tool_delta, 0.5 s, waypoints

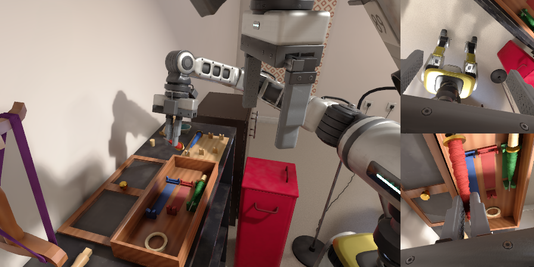R -79 322 564, -13 95 -29, 96 5 -28, 9. L 84 123 283, 0 100 0, -14 0 99, 110. Base. Camera 469, 0 47 88, 100 0 0

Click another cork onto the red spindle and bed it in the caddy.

R443542574496567499491 L500500500
